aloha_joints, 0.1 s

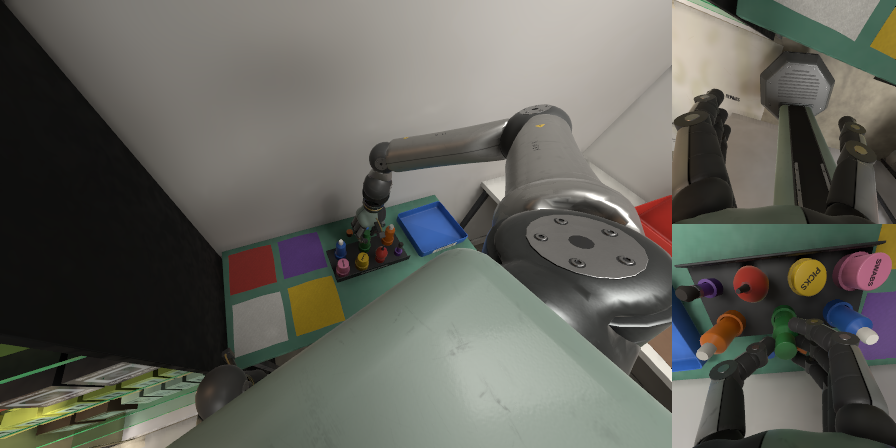R joints 72 66 -101 103 -63 -13 50, 427 -384 107, 0 2 -100, 27 96 2, 21, tips 0 -18 145, 23 14 146, 0 20 148, -23 14 147. L joints -15 31 -54 134 27 -101 123, 211 105 102, 0 0 -100, 0 -100 0, 126, tips 0 76 145, 23 -74 147, 0 -74 147, -23 -74 147. Torso joints 869. Base. Camera 108 -47 806, 48 -32 -82, -55 -83 0
[-0.262, 0.549, -0.941, 2.343, 0.475, -1.766, 2.146, 1.00, 0.000, 0.076, 0.145, 0.023, -0.074, 0.147, 0.000, -0.074, 0.147, -0.023, -0.074, 0.147, 1.250, 1.150, -1.770, 1.794, -1.102, -0.220, 0.875, 0.17, 0.000, -0.018, 0.145, 0.023, 0.014, 0.146, 0.000, 0.020, 0.148, -0.023, 0.014, 0.147, 0.869, 0.000, 0.000, 0.000]

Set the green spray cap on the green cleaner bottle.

[-0.262, 0.549, -0.941, 2.343, 0.475, -1.766, 2.146, 1.00, 0.000, 0.076, 0.145, 0.023, -0.074, 0.147, 0.000, -0.074, 0.147, -0.023, -0.074, 0.147, 1.249, 1.149, -1.770, 1.794, -1.102, -0.220, 0.875, 0.18, 0.000, -0.020, 0.145, 0.023, 0.017, 0.146, 0.000, 0.020, 0.147, -0.023, 0.016, 0.146, 0.869, 0.000, 0.000, 0.000]
